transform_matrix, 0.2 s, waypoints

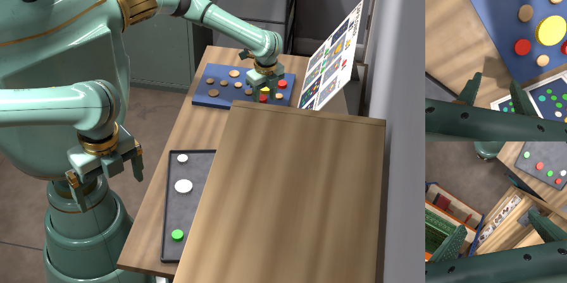R 482 -93 478, 0 0 -100, 0 100 0, 110. L 129 601 88, 0 1 -100, 7 100 1, 51. Base. Camera 1225 -389 1348, -58 42 -70, 61 79 -3
right matrix: -1.000 0.001 -0.001 0.482 0.001 1.000 0.002 -0.093 0.001 0.002 -1.000 0.478; gripper: 0.110
left matrix: -0.998 0.067 0.001 0.129 0.067 0.998 0.005 0.601 0.000 0.005 -1.000 0.088; gripper: 0.051
base: 0.000 0.000 0.000

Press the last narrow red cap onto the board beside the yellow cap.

right matrix: -1.000 0.001 -0.001 0.482 0.001 1.000 0.003 -0.093 0.001 0.003 -1.000 0.478
left matrix: -0.998 0.059 0.001 0.172 0.059 0.998 -0.004 0.569 -0.002 -0.004 -1.000 0.089
